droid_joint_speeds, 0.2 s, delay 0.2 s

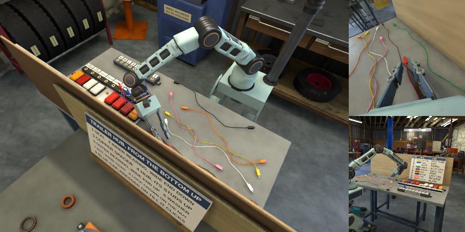R joints 31 47 -8 79 55 83 50, 582 -140 50, 26 74 -62, 94 -33 1, 27. Torso joints 251. Base. Camera 941 139 836, -50 -31 -81, -56 83 3

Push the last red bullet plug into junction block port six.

[-0.07, 0.00, 0.04, 0.11, 0.05, -0.14, -0.03, 0.84, 0.000, 0.000, 0.000, 0.00]
